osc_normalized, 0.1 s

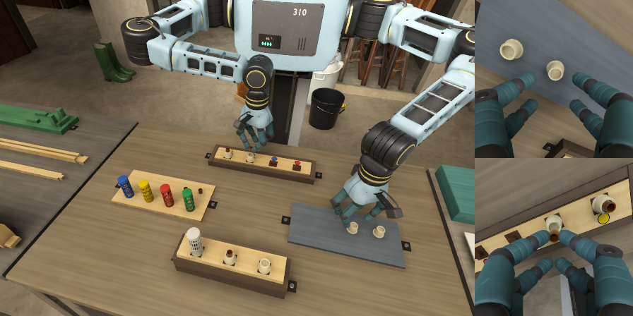R 349 -31 78, 0 0 -100, -39 -92 0, 8, tips 19 -12 131, 19 13 131, -19 9 130, -19 -9 130. L 515 246 51, 0 0 -100, 50 -86 0, 39, tips 19 28 131, 19 -28 131, -19 -27 131, -19 28 131. Base. Camera 946 75 598, -70 -19 -69, -25 97 -1

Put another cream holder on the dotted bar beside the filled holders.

[0.003, -0.009, -0.003, 0.000, 0.000, 0.000, 1.00, 0.000, 0.000, 0.000, 0.000, 0.000, 0.000, 0.000, 0.000, 0.000, 0.000, 0.000, 0.000, 0.003, -0.007, 0.001, 0.000, 0.000, 0.000, 0.28, 0.000, 0.000, 0.000, 0.000, 0.000, 0.000, 0.000, 0.000, 0.000, 0.000, 0.000, 0.000, 0.000, 0.000, 0.000]
